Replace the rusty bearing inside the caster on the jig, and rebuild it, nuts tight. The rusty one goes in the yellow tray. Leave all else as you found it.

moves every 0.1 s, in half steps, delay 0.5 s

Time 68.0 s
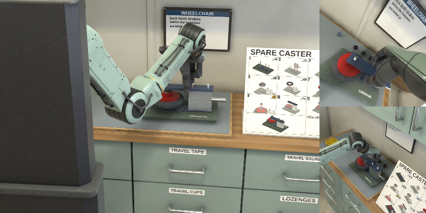C525 R524687694500600500513500599044t520526649i531588650m508589650r487549579e475660601

Rt502520495i498491497m500492497r500500496
R499498498t502527492i498487496m500489495
R500488500r500500496
R500478500t502526493i499486497m499488496r500500497
R500474500r500500497
R500472500r500501497
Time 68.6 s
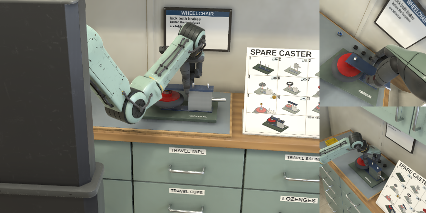C525 R524687694500600500513500599035t520529649i531583650m508583650r487549578e475660601

R500472500
R499476503r500501497
R497486511
R493494523r500501497
R489498537
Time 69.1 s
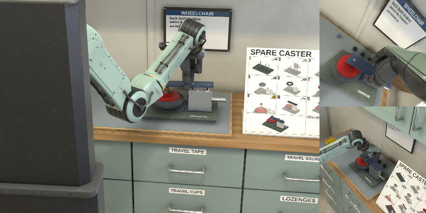C525 R524681694500600500513500599034t520530649i531583650m508583649r487549572e476659602

R486498552
R481502567r500501499
R478508578
R478530580
R479554575
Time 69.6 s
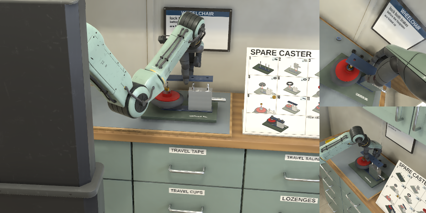C525 R523678697500600500513500599034t520530649i531583650m508583649r487550569e477657605

R483572561
R485580550
R489582537
R494572522
R497552511
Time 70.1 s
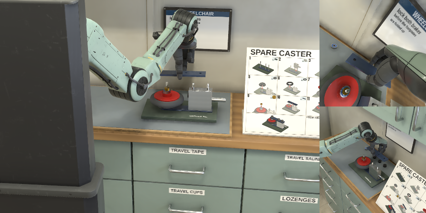C525 R518685719499600499513501599034t519530649i531583650m508583649r487551567e476648618

R498530504
R499514498
hold
hold
hold
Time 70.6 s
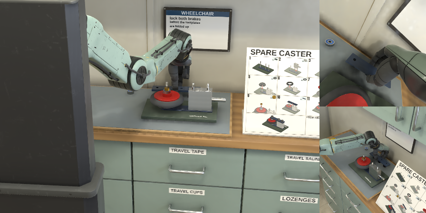C525 R515704728499600499513501599034t519530649i531583650m508583649r487551567e475644622

hold
R500500500t501513497i499493498m500494498
Rt501500500i500499500m500499500
Rt500499500i500501500m500501500
Ri500501500
Rt500500499i500501500m500501500
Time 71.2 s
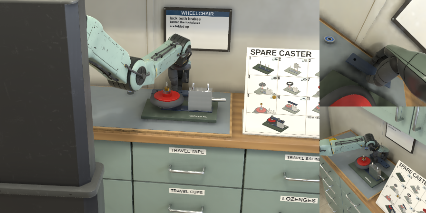C525 R515707728500600500513500599034t519530649i531583650m508583650r487551567e475644622

Ri500501500m500501500
Rt500496500i500505500m500505500r500500501
Rt500492501i500508500m500508500r500498506
Ri500506500m500506500r500497508
Rt500497500r500497508
Rr500499506
Rr500500504
R500484500
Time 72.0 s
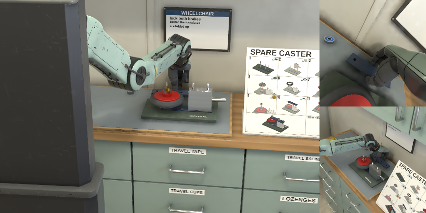C525 R515707728500600500513500599043t520525648i531587650m508587650r487551568e475644622

R500456500
R498432497t500503500i500497500m500497500r500500501
R496418489t500506499i499496499m500497499r499500500
R492414475t500501500i500498500m500499500r500500501
R488414460500500500500t500502500i500498500m500499500
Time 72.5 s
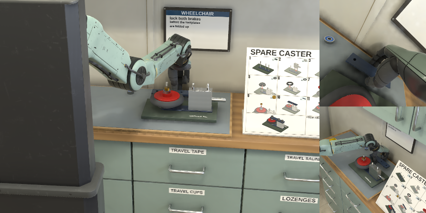C525 R515707728500600500513500599052t520521649i531592650m508592650r487548578e475644622

R485426444t500509499i500494499m500495499r500500498
R482448430501500502500t500501500i500499500m500499500r501500500
R479472422t500498500i500502500r500500501
R478490420500500500500r500500501
R479500429
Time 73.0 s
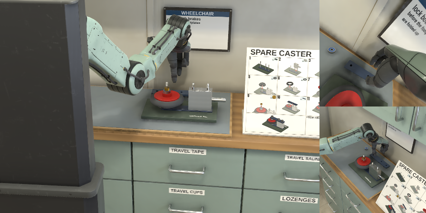C525 R514686724500600501513499599046t520524648i531589650m508590649r486548580e474647620

R482504441
R489504458499500503500
R494504474
R496504486
hold
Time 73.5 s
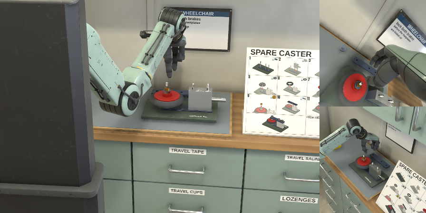C525 R508676705501600504513496599045t520524648i531588650m508589650r487548580e470658608

hold
R500500500
hold
hold
R500524500
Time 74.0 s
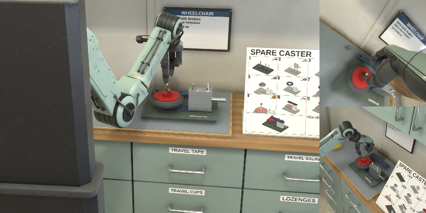C525 R506676696500600504513496599046t520524648i531589650m508589650r487548580e467663601

R498550501
R497562499
R499558498
R499544498
R499528498
R500512500
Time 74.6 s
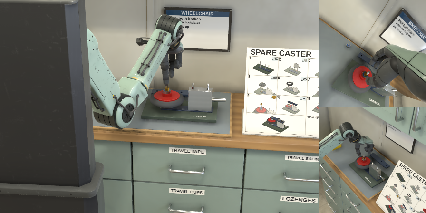C525 R506682696500600503513497599046t520524648i531589650m508589650r487548580e466664599

hold
Rt500502500i500498500m500499500
Rt500505500i500495500m500496500
hold
Ri500495500m500496500
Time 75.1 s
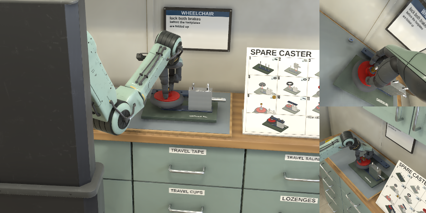C525 R506692696500600503513497599046t520524648i531589650m508589650r487548580e464666596

Rt500503500i500495500m500496500
Rt500503500i500495500m500496500
Rt500503500i500495500m500496500
Rt500499500i500499500m500496500
Rm500496500
Rt500503500i500498500m501500500
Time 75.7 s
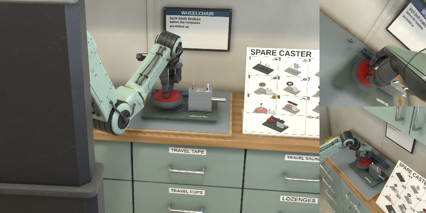C525 R506692696500600503513497599037t520528648i531583650m508584650r487548580e464666596

Rt500508499i499495499m500499499r500500498
Rt501511498i499494498m500497498r500500496
R500498500t501511498
R500478500i499493499m500495499r500500496
R500454500r500500497
R500432500r500500497
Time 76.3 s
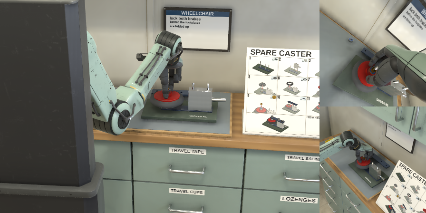C525 R506692696500600503513497599033t520528649i531580650m508580650r487548580e464666596

R500420500r500501497
R500434500
R497456499r500501497
R485478495
R472492491r500501497
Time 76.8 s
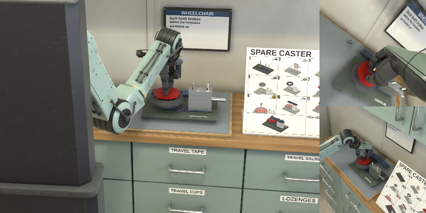C525 R506685696500600504513496599031t520529649i531579651m508580650r487549574e465665598

R452500486
R438502481
R420510475r500501499
R414524472
R417548472
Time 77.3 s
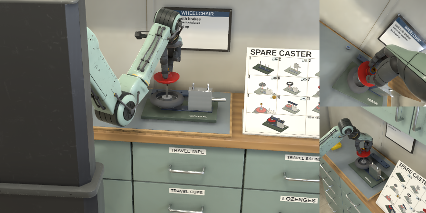C525 R504673696500600504513496599031t519529649i531578651m508580650r487550570e467663601

R425568475
R434580478
R443586482
R457586486
R471578489
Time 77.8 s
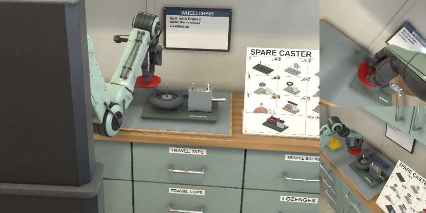C525 R486675690501600504513496599031t519529649i531578651m508580650r486551567e456669594

R485556495
R496534498
R500514500
hold
hold
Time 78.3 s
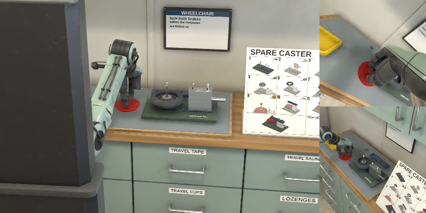C525 R469697684501600503513497599031t519529649i531578651m508580650r486551567e445675577

hold
hold
Rt501505499i500497499m500498499
R500498500t499500500i500500501m500499500
Rt500499500i500501500m500501500
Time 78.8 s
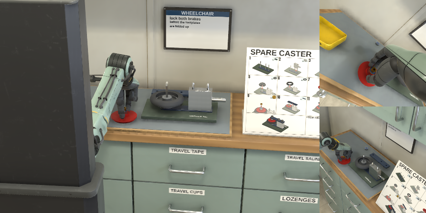C525 R467706684500600503513497599031t519529649i531578651m508580650r486551567e444676573

Rm500501500
Rt500499500i500501499m500501500
Ri500502500m500502500
Rt500495500i500505500m500505500r500500501
Ri500508500m500506500r500498506
Rr500499506
R500496500t501500500r500499506
R500472500r500499506
R503444501m500501500r500499506
R509426504t500497500i500504500m500505500r500499504
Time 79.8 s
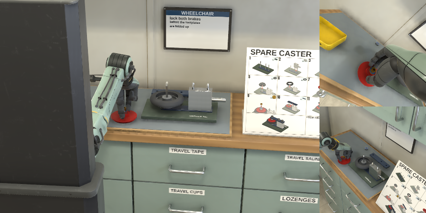C525 R467706684500600504513496599037t519526649i531582651m508583650r486551567e444676573

R517416509t500493500i500507500m500508500
R530414515t500490500i500510500m500510500
R544420520497500499500t500489500i500511500m500511500
R560444527496500500500t500489500i500511500m500511500
R570468533t500490500i500509500m500509500
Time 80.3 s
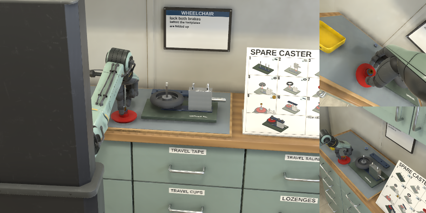C525 R467699684500600504513496599045t520524649i531588651m508588650r487549578e444676575

R581486538i500505499r500500501
R586494540498500501500
R581498536
R572500532499500498500
R557500527
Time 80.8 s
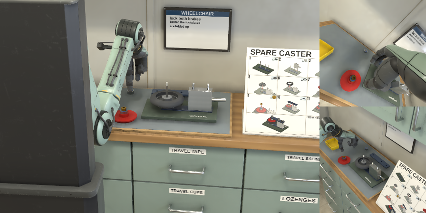C525 R479678689500600502513498599076t519509649i531604651m508604650r487549579e454669594

R543500521
R529500513
R517500509
R506500503
R503498501500500500500
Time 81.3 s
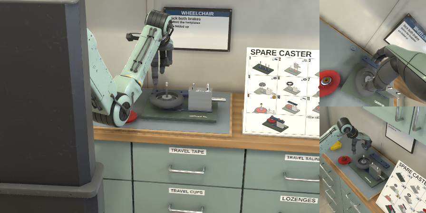C525 R501677699499600500513500599084t520505649i531607650m509607650r487549580e466661604

R500500500
hold
hold
hold
R500530500
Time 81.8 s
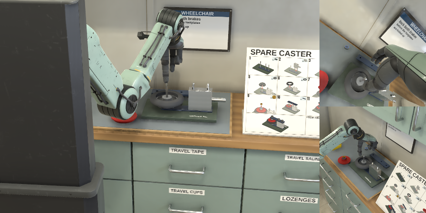C525 R507677702500600500513500599084t520505649i531607650m509607650r487549580e469659606

R500564500
R499582498
R499580498
R499558498
R500534500t500502500i500497501m500498500
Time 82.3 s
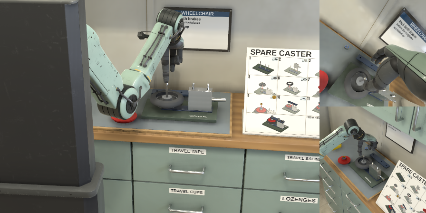C525 R507677702500600500513500599084t520505649i531607650m509607650r487549580e469659606

R500516500t500505500i500494500m500495500
R498508501t500505500
Rt500505500i500496500m500495500
R500502500t500499500i500495500m500495500
Ri500499500m500495499
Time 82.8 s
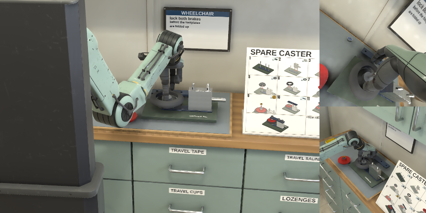C525 R507696702500600500513500599084t520505649i531607650m509607650r487549580e466663601

Rm500499500
Rt500507500i499499500m500499499r500500499
R499500498t501514500i499494500m500496499r500500496
Rt501521499i499491500m500492499
Rt501520499i499490500m499491499r500500496
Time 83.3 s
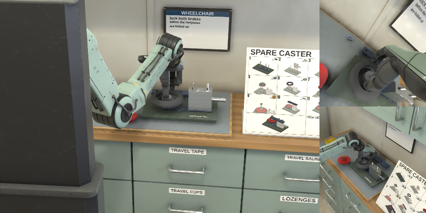C525 R507697702500600500513500599074t519507649i531600650m508600650r487549580e465664601

Rt501520498i499489499m499489498r500500497
R500496500r500500497
R500478500m500490498r500500497
R500456500t501521499r500501497
R500434500r500501497
R500424500r500501497
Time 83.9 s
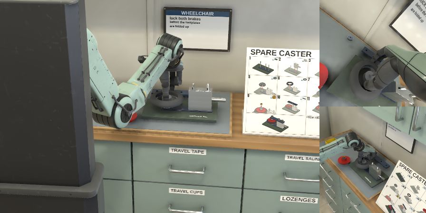C525 R507698702500600500513500599071t519510649i530600650m508600650r487549575e465664600

R501420502r500501497
R498428501
R497450502r500501498
R490478503t500521499r500501499
R477492509r500501499
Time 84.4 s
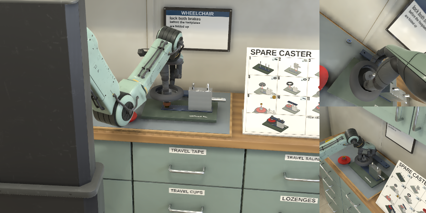C525 R506689702500600500513500599071t519509649i530599650m508599649r487549571e466663602

R463496512t500521498
R447498517
R432498522
R420498526m500490499
R412502528
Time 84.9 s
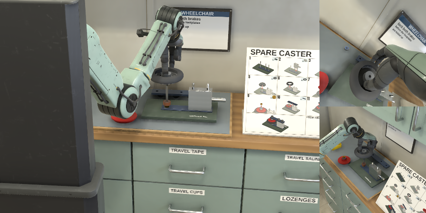C525 R506674702500600500513500599071t519509649i530599650m508599649r486551568e468659607

R411518529
R415536529
R425556526500500500500
R434568522
R443578517
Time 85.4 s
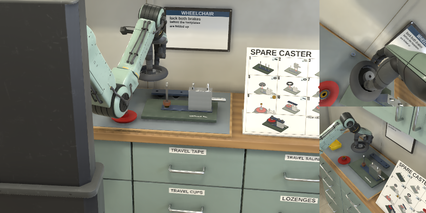C525 R490674708500600500513500599071t519509649i530599650m508599650r486552567e461660609

R451582515
R465578511
R476570507
R490548503
R498528501
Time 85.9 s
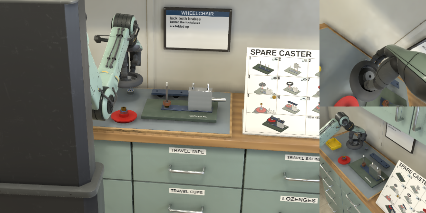C525 R467686715500600499513501599071t519509649i530599650m508599650r486552567e450663608

R502512499t502521498
hold
hold
Rt501520499
hold
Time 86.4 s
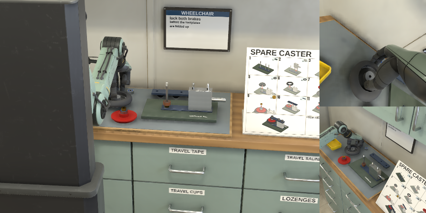C525 R458706718500600499513501599071t519509649i530599650m508599650r486552567e446665605

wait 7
R501500502t501515499i500492500m500493499
Rt500505500i500497500m500497500
R501500502t500499500i500501500m500501500
hold
Ri500501500m500501500
Rt499500500i500501500m500501500
Rt500498500i500504500m500503500
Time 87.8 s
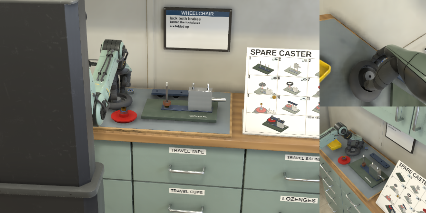C525 R459707718500600500513500599071t519509649i531599650m508599650r486552567e446665604

R500496500t500496500i500506500m500506500r500499504
R500472500r500499506
R500442500t500503500i500497500m500497500r500497512
R503422498t500508500i500492500m500491500
R510414497t500512500i500489500m500488500
R521410492t500512500i500489500m500489500
R535416484t500511500i500489500m500489500
R551436477500500500500t500510500i500489500m500495500
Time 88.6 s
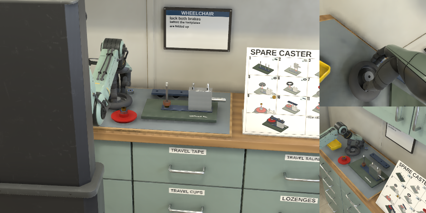C525 R459705719500600500513500599083t519504649i531606650m508606650r487551571e446665605

R565460469t500509500i500495500m500495500
R577482462500500500500t500499500i500499500m500498500
R585496459t501503499i500497499m500494499r500500499
R589500457501500502500t501500500i500498500m500498500r500501500
R589500457503500501500t500504500r500501500
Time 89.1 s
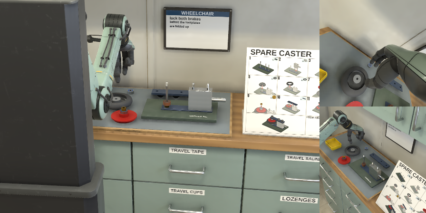C525 R465680716500600501513499599050t519520649i531590650m508589650r487548580e450662610

R583500460m500499500r500500501
R575500465t500510498i499495499m500495498r500500498
R560500472t500502500i499500500m500501500r500499500
R545500478502502499500i500501500m500502500
R530500487m500503501
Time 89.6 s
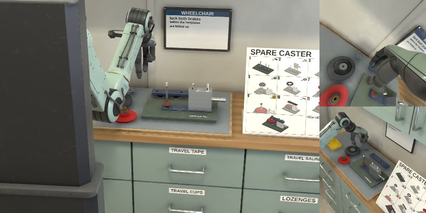C525 R485676706500600502513498599040t520525648i531584649m508584650r487548579e458663605

R517500493
R509500495
hold
hold
hold
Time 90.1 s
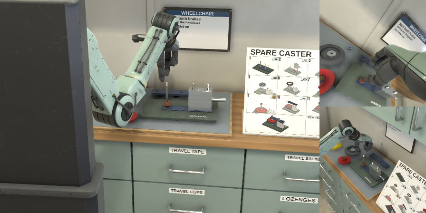C525 R504677697500600504513496599035t520529648i530583650m508584649r487548579e466663601

hold
R500524500
R500552500
R500568500
R500572500
R499570498
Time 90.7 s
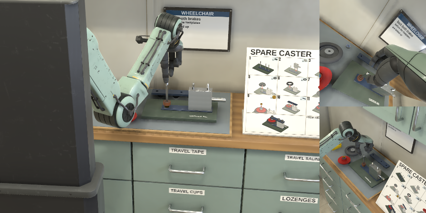C525 R506677696500600504514496599036t519529648i531584650m508584650r487548580e467663600

R499562498
R500546500
R500528500
R500512500
hold
